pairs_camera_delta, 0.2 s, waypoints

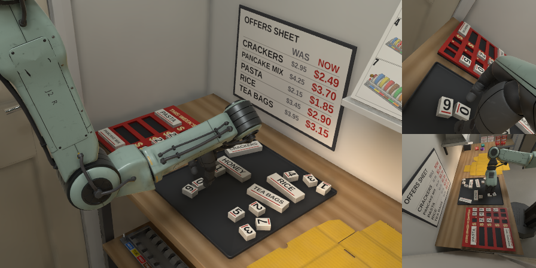R -2 106 1178, -3 83 56, -53 -49 69, 24, tips 19 26 149, 19 86 150, 8 52 89, -13 48 80. Camera 775, 2 -85 -53

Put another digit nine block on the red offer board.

position x=-6 y=+4 z=-6 rotation rx=-0.3 ry=-7.2 rz=-4.5 grip=+1 thumb thumb_x=+0 thumb_y=+0 thumb_z=+0 index index_x=+0 index_y=+0 index_z=+0 middle middle_x=+0 middle_y=+0 middle_z=+0 ring ring_x=+0 ring_y=+0 ring_z=+0
